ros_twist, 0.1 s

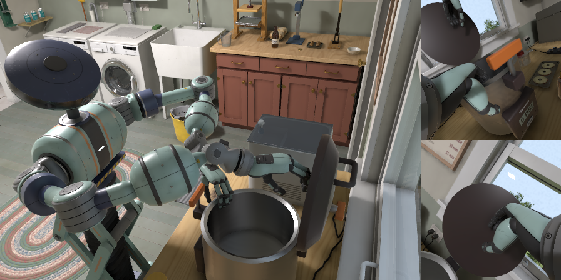R 775 -99 469, 47 15 -87, 82 28 49, 41, tips 15 19 124, 21 75 126, 4 75 125, -12 75 122. L 518 17 237, 16 -33 -93, -82 47 -31, 52, tips 15 -14 124, 21 -81 125, 4 -80 125, -12 -80 121. Camera 846 -780 1061, -32 77 -55, 94 34 -6

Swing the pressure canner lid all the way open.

right_twist: {linear: {x: -0.023, y: 0.001, z: 0.001}, angular: {x: 0.00, y: 0.00, z: 0.00}}
right_gripper: {position: 0.041}
right_thumb: {thumb_x: 0.000, thumb_y: 0.000, thumb_z: 0.000}
right_index: {index_x: 0.000, index_y: 0.000, index_z: 0.000}
right_middle: {middle_x: 0.000, middle_y: 0.000, middle_z: 0.000}
right_ring: {ring_x: 0.000, ring_y: 0.000, ring_z: 0.000}
left_twist: {linear: {x: 0.022, y: -0.003, z: 0.005}, angular: {x: 0.00, y: 0.00, z: 0.00}}
left_gripper: {position: 0.037}
left_thumb: {thumb_x: 0.000, thumb_y: 0.000, thumb_z: 0.000}
left_index: {index_x: 0.007, index_y: 0.011, index_z: 0.000}
left_middle: {middle_x: 0.000, middle_y: 0.000, middle_z: 0.000}
left_ring: {ring_x: 0.000, ring_y: 0.000, ring_z: 0.000}
